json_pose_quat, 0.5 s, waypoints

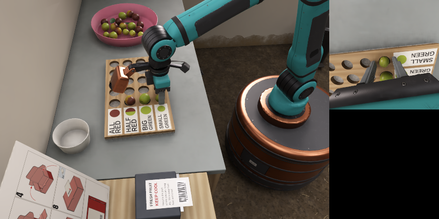R 715 263 35, 0 0 -100, -24 97 0, 45. Camera 703 902 721, -1 -64 -77, -100 1 0
{"arm": {"position": [0.715, 0.263, 0.035], "rotation": [0.002, 0.121, -0.993, 0.000], "gripper": 0.045}}

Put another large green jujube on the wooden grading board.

{"arm": {"position": [0.735, 0.205, 0.083]}}
